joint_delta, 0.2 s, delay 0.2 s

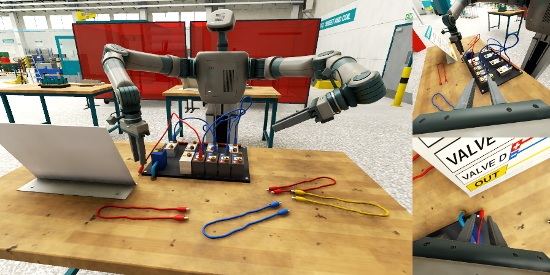R joints 104 35 -124 82 -71 68 73, 684 -282 928, -5 3 -100, -56 -83 0, 34. L joints 98 33 -114 44 -16 97 76, 704 236 1101, -31 -78 -54, -93 36 2, 34. Torso joints 732. Base. Camera 1429 88 1327, -93 -12 -36, -13 99 0

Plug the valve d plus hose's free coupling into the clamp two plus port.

R477498497494488481501500 L500500500499500500500500 B500500500
